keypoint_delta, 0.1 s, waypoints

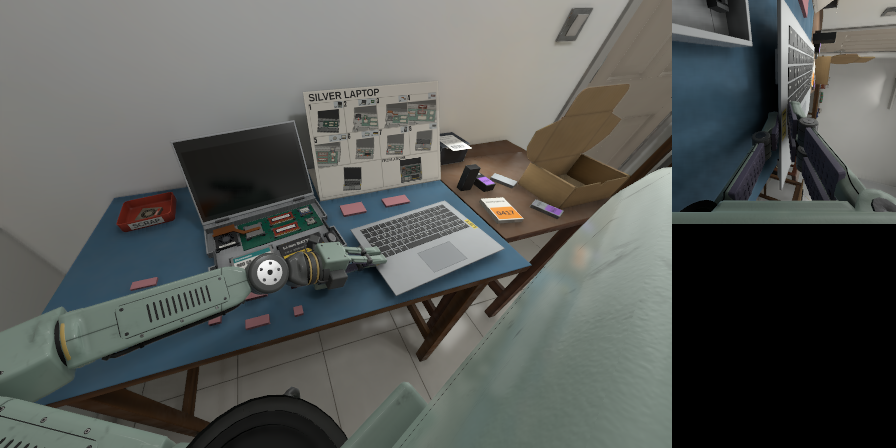R 87 434 338, 86 32 39, 29 -95 13, 10. Base. Head -38 44. Camera 462, 0 69 72, 100 0 0

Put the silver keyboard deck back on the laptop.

R500498500503491501497510499 B500500500
